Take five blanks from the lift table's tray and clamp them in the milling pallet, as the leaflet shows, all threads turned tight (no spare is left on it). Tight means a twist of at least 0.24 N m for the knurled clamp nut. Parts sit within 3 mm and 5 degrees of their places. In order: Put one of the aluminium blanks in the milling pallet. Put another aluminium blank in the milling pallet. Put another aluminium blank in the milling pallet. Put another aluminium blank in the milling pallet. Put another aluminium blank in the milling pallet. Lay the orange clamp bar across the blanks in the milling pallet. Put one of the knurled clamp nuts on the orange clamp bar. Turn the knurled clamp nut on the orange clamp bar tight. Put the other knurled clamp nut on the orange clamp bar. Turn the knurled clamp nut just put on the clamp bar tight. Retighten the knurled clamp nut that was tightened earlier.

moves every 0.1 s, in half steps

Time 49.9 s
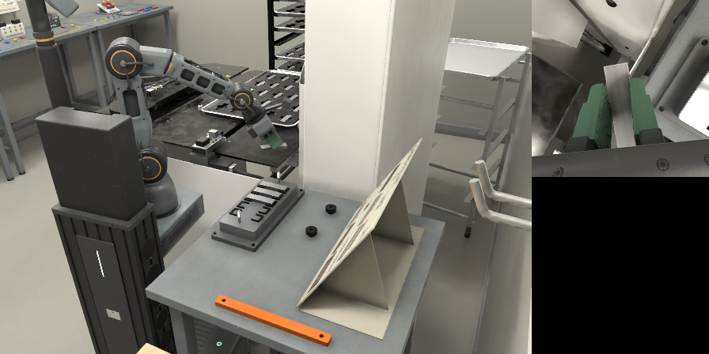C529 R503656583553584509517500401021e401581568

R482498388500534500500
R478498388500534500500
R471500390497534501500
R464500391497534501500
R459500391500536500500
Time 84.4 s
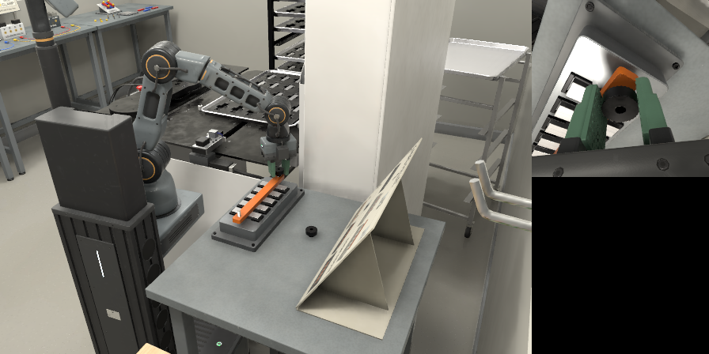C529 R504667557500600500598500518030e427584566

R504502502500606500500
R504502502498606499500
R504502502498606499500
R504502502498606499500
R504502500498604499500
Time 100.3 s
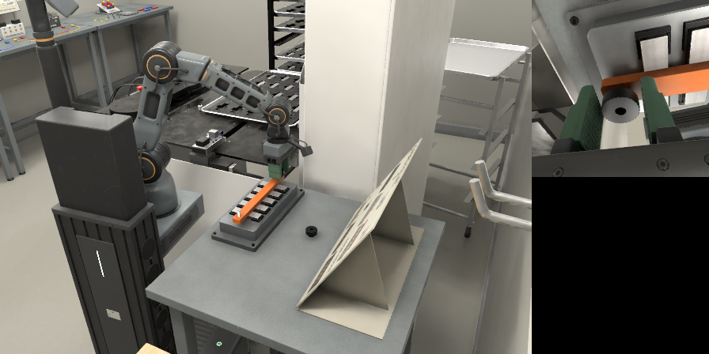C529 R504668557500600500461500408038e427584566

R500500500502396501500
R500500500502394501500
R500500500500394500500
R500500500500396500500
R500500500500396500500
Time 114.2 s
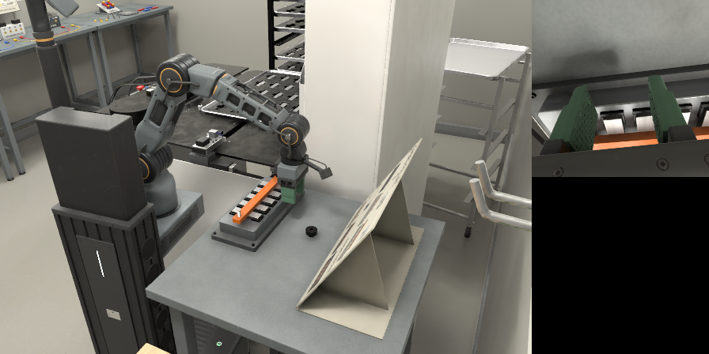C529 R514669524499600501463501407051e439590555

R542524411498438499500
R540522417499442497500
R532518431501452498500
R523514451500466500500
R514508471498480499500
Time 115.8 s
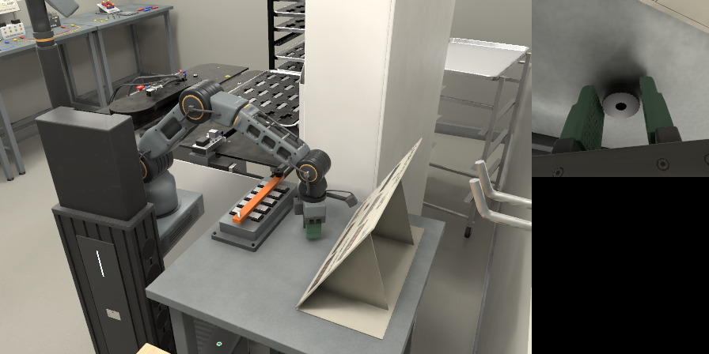C529 R524685506500600500508500400033e455604542

hold
hold
R500500500
R500486500
R496468498500496500500
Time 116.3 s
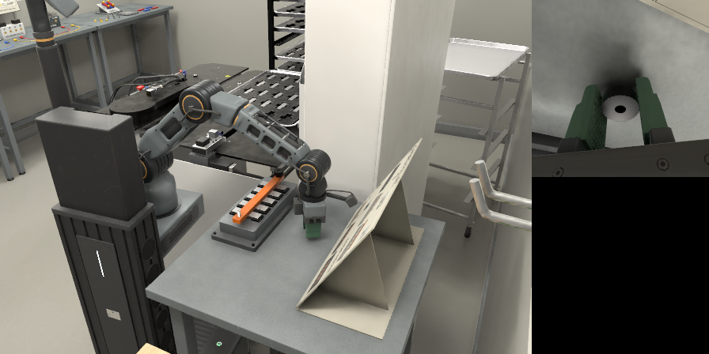C529 R524683506500600500509500400031e454604542

R478458500500474500500
R461458501500448500500
R445462501500430500500
R438464502500422500500
R436466501500420500500
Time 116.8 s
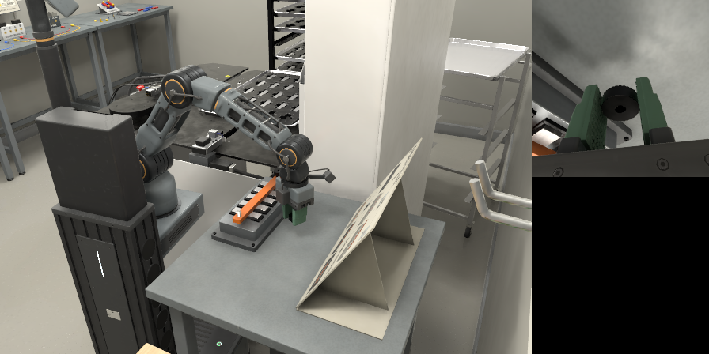C529 R511672506501600500562499422031e444595546

R436468501501418503500
R436468501501418503500
R436466501500418500500
R436466501500418500500
R436468501501418503500
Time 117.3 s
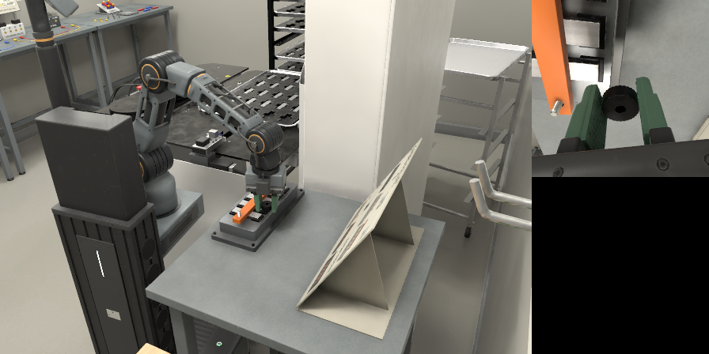C529 R493663506500600500599500489031e429586551

R438468502501418503500
R438468502500420500500
R443470502500426500500
R452476499502438501500
R470498500502460501500
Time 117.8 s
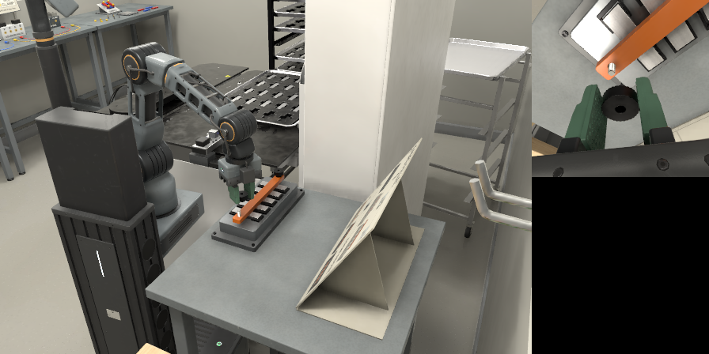C529 R478656506500600500585499553031e417582558

R487516501500482500500
R497516501499494502500
hold
hold
hold
R498508499
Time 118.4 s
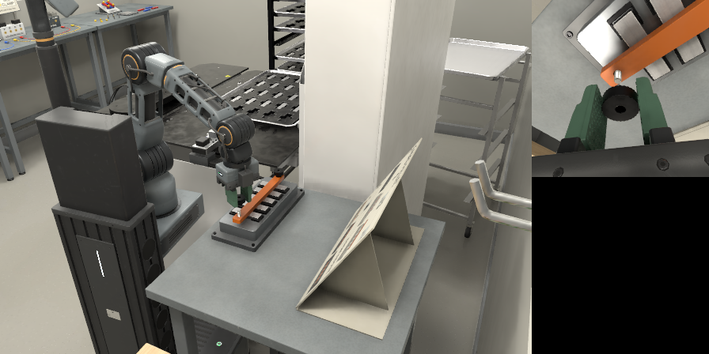C529 R477659506500600500582500557031e416582558

R494514498
R496512500
R499508502
R500508500
R500508500
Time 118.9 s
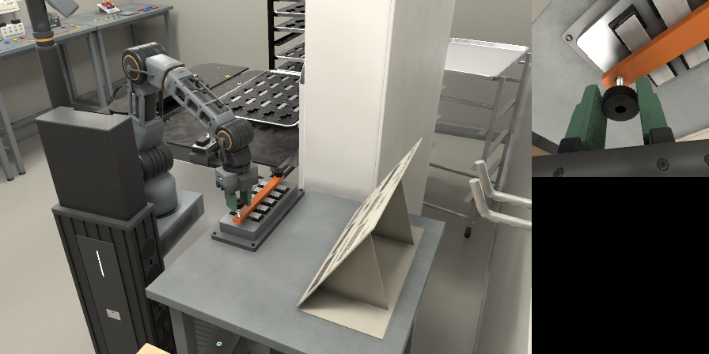C529 R477662506500600500582500557031e417582558

R500508500
R500508500
R500510500
R500512500
hold
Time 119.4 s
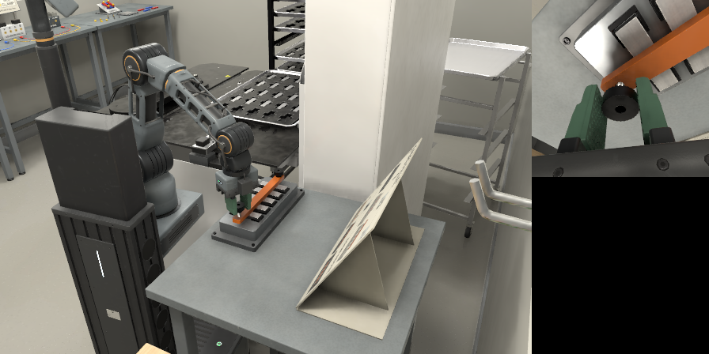C529 R477665506500600500582500557031e418583557

hold
hold
R500508500
R500514500500506500500
R500510500500546500500
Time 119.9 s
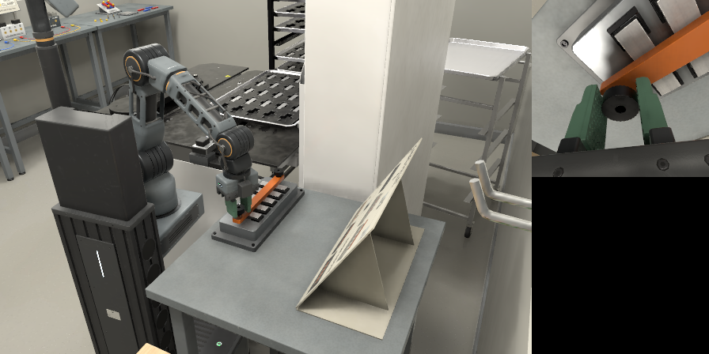C529 R477667506500600500583500556031e418583557

R502504501498588499500
R502504501498604499500
R502504501500608500500
R502504501500610500500
R504504502500610500500
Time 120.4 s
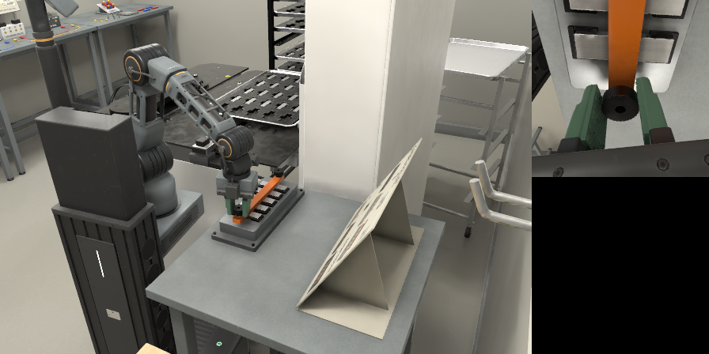C529 R477667506500600500594500465031e418583556

R504504500500610500500
R504504500498610499500
R504504500498610499500
R504504500500608500500
R503504497498608499500
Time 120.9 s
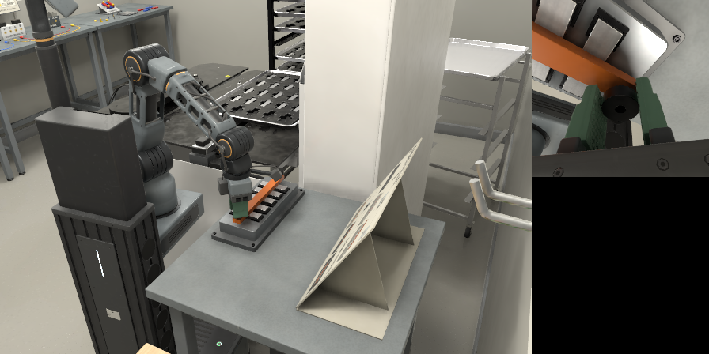C529 R477667506500600500518500402031e419583556

R503504497498610499500
R503504497498610499500
R503504497498610499500
R503502497498610499500
R502502496498608499500
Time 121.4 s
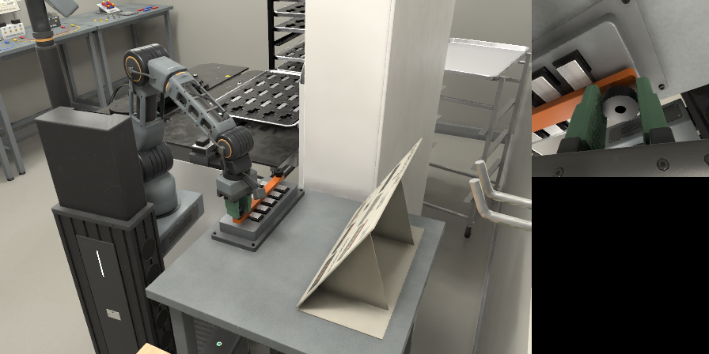C529 R477667506500600500424500435031e419583556

R502502496497608501500
R502502496497610501500
R501502498497610501500
R499502497497610501500
R499502497497610501500
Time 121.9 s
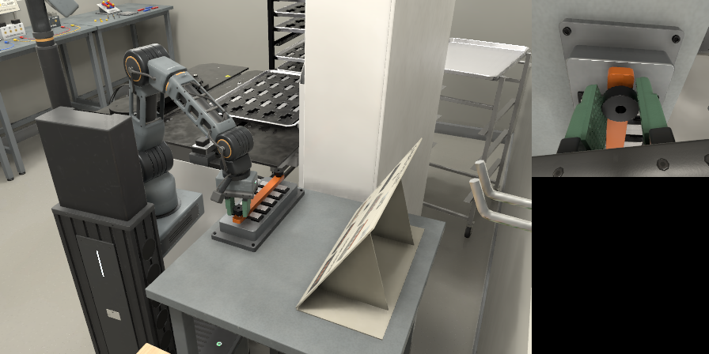C529 R477667506500600500406500533031e418583556

R499502497500610500500
R498502499500608500500
R498502499499608502500
R500502500499610502500
R500502500499610502500
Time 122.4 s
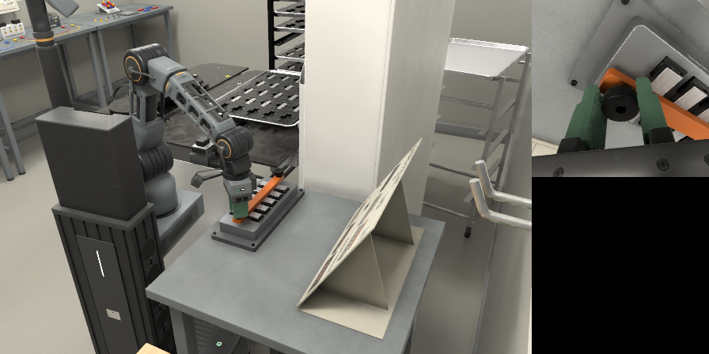C529 R477667506500600500481500598031e418583556

R500502500499608502500
R500502500498602499500
R500502500498564499500
R500502500499522502500
hold
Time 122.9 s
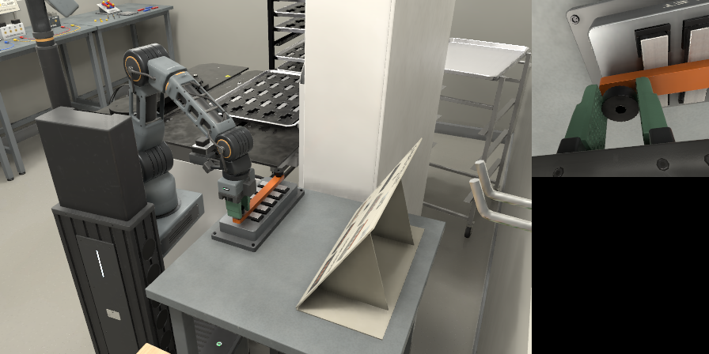C529 R477667506500600500548500588031e418583556

hold
R500502500500500500510
R500502500500500500507
hold
hold
hold
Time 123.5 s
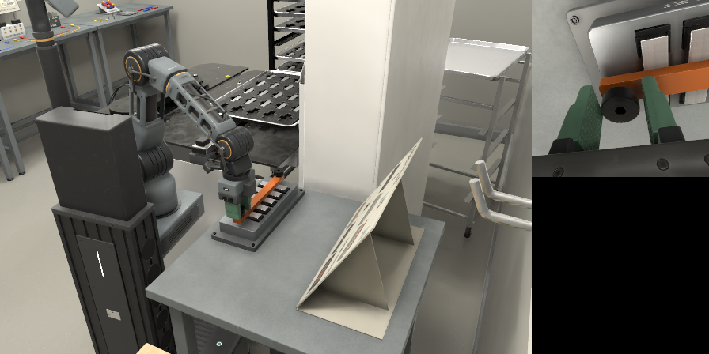C529 R477667506500600500548500588038e418583556

hold
R500500500500492500500
R500500500500454500500
R500500500500416500500
R500500500500398500500
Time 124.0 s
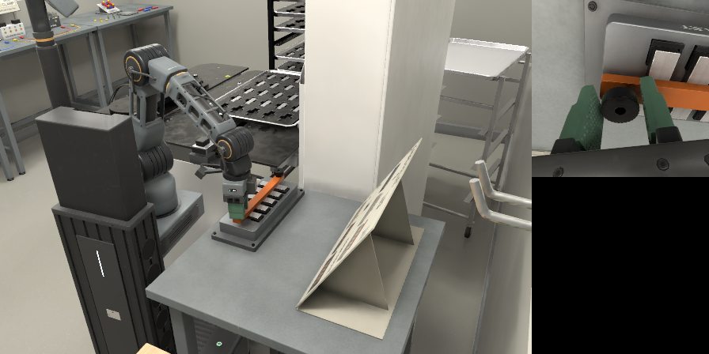C529 R477667506500600500506500600038e418583556

R501502498500394500500
R501502498500396500500
R501500498502396501500
R500500500502394501500
R500500500501394498500
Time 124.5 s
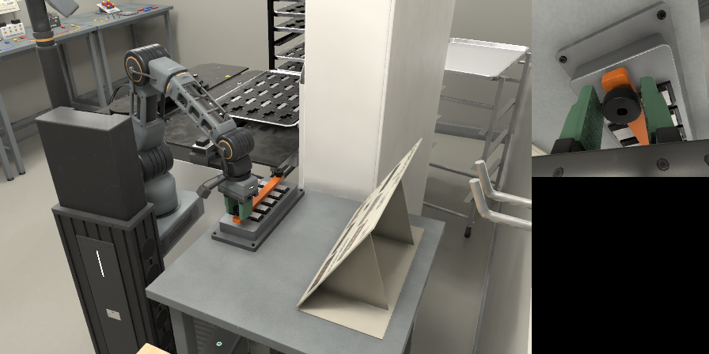C529 R477668506500600500418500558038e419583556

R500500500501396498500
R500500500500396500500
R502500501500394500500
R500500500502394501500
R500500500502396501500
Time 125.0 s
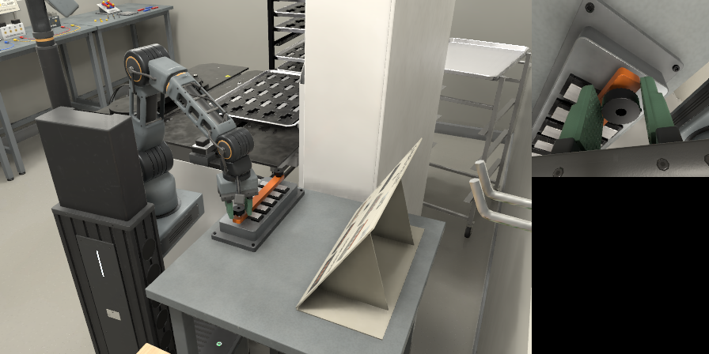C529 R477668506500600500408500462038e419583556

R500500500500396500500
R499500502500394500500
R500500500500394500500
R500500500500396500500
R500500500500396500500
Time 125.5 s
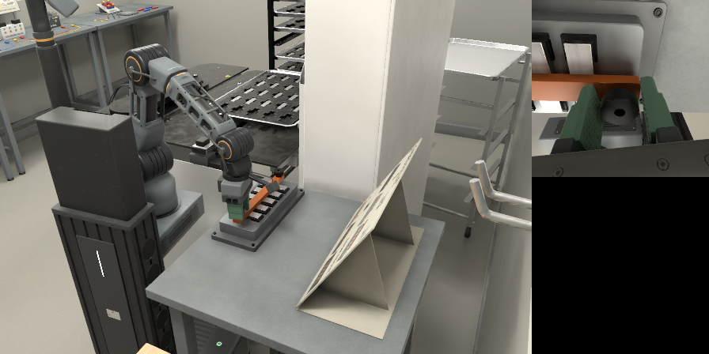C529 R477668506500600500483500401038e419583556

R500500500500394500500
R500500500500396500500
R500500500502396501500
R500500500502394501500
R500500500500394500500
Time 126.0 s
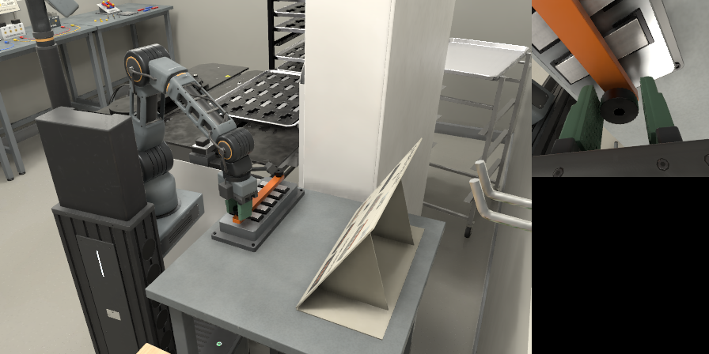C529 R477668506500600500575500434038e419583556

R500500500500396500500
R500500500500396500500
R500500500500402500483
R500500500500440500500
R500500500500480500500
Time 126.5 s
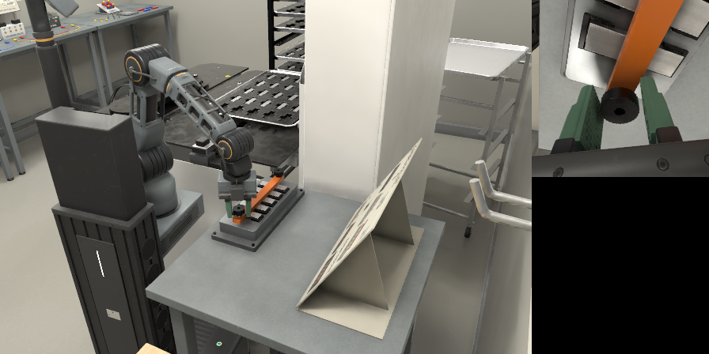C529 R477668506500600500600500505038e419583556

hold
hold
hold
R502498501500508500500
R502498501500546500500
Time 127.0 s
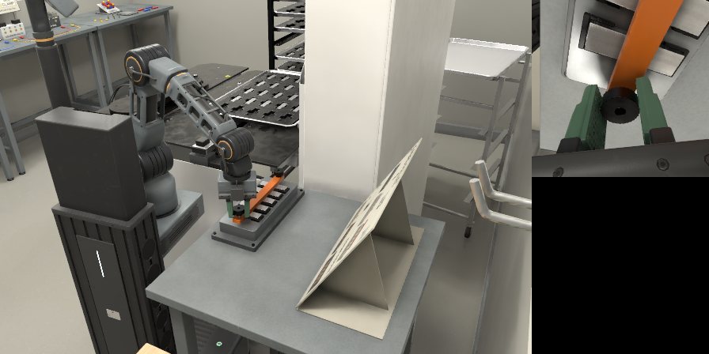C529 R477668506499600500600501498031e419583556

R502498501499586497500
R502498501498602499500
R502498501498606499500
R502498501498606499500
R502498501498606499500
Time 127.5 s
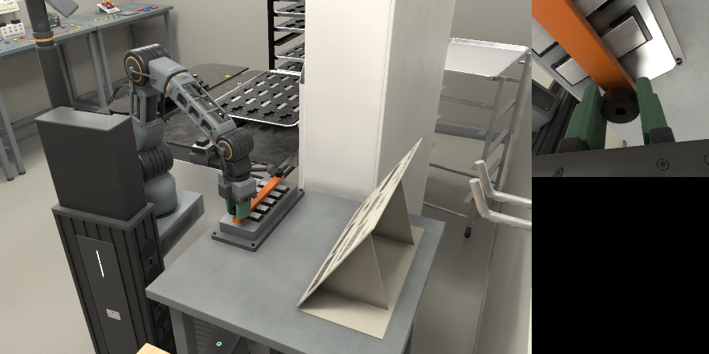C529 R477668506499600500555501417031e419583556

R503498499498606499500
R503498499498608499500
R503498499498608499500
R503498499498606499500
R503498499497606501500
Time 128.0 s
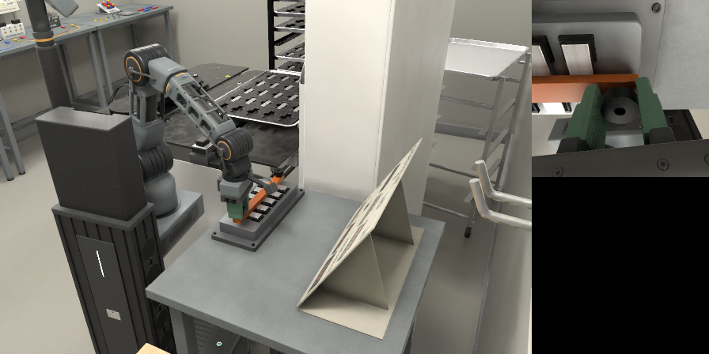C529 R477668506500600501458501409031e419583556

R503498499497606501500
R503498497497606501500
R503498497497608501500
R503498497497608501500
R502498496497606503500
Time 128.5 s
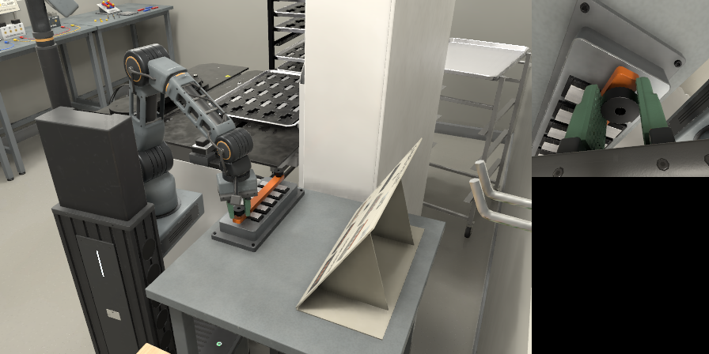C529 R477668506501600501401501488031e419583556

R502498496497606503500
R502498496497608501500
R501498498497606501500
R501498498499606502500
R501498498499606502500
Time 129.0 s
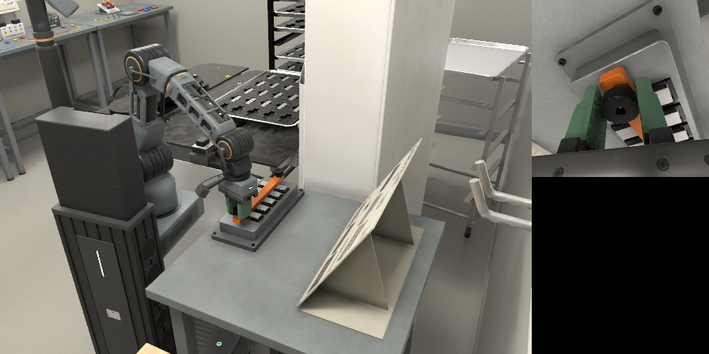C529 R477668506500600500437500578031e419583556

R499498497499606502500
R499498497500606500500
R499498497500606500500
R498498499499606502500
R498498499499598502500
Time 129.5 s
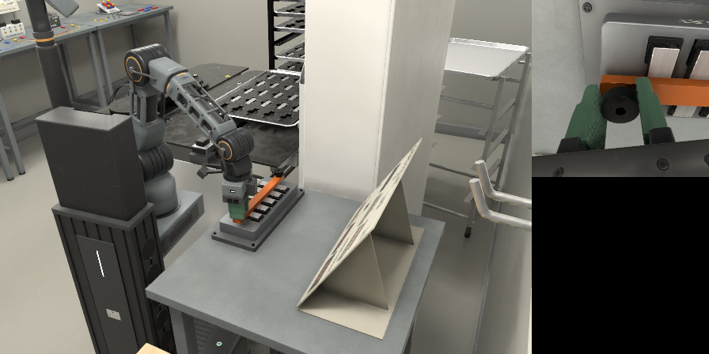C529 R477668506500600500532500595031e419583556

R500498500500560500500
R500498500500520500500
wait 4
R500496500
hold
hold
R500496500500500500510
R500496500500500500507
hold
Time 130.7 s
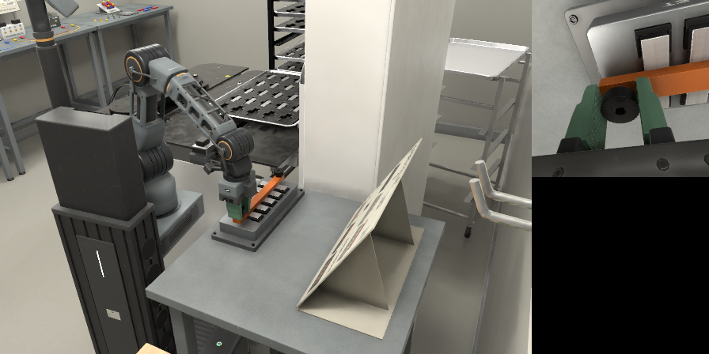C529 R477668506500600500548500588031e419583556

hold
hold
hold
R500500500500476500500
R500500500500434500500
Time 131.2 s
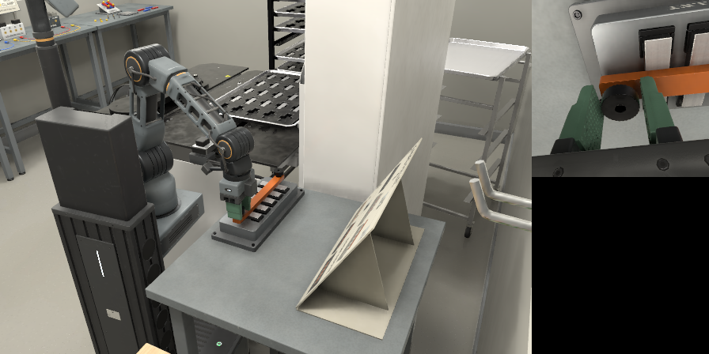C529 R477667506500600500535500594038e419583556

R500500500500404500500
R500500500500396500500
R499500502500394500500
R499500502500394500500
R500500500502394501500
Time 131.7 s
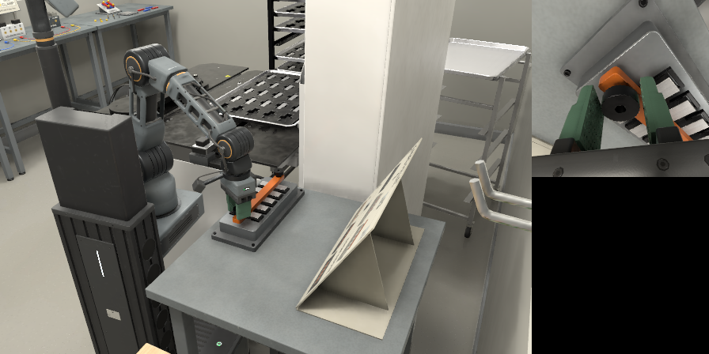C529 R477667506500600500440500580038e418583556

R501500498502396501500
R500500500500396500500
R500500500500396500500
R500500500500394500500
R500500500502394501500
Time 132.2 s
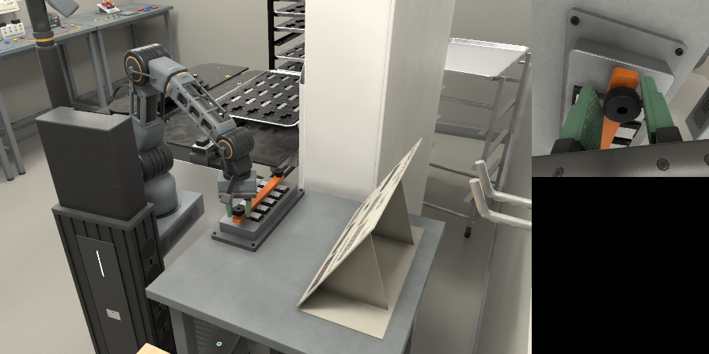C529 R477668506500600500400500491038e419583556

R498500499502396501500
R500500500500396500500
R500500500500394500500
R500500500502394501500
R500500500502396501500
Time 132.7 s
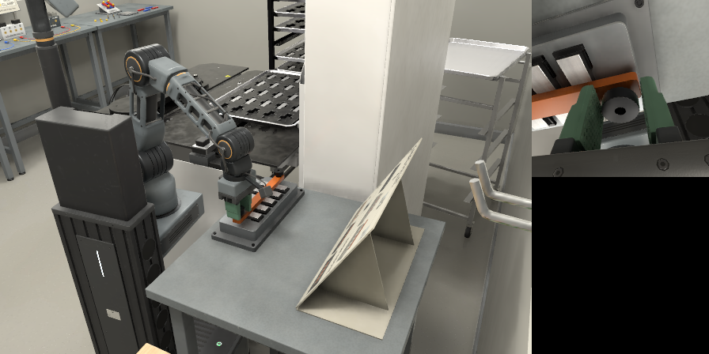C529 R477668506500600500455500411038e419583556

R500500500500396500500
R499498502500394500500
R500498500500394500500
R500500500500396500500
R500500500502396501500
